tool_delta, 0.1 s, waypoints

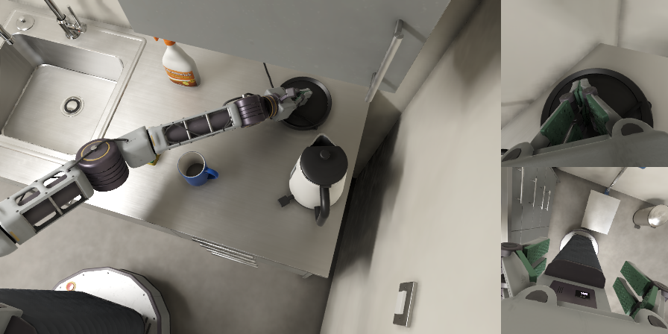R -429 712 -245, 0 100 0, -29 0 -96, 112. L 106 1079 587, 70 54 47, 57 -2 -82, 0. Camera 2035, -5 95 32, 100 5 0

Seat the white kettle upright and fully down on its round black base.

R500500500500500500500 L519498482501500500501
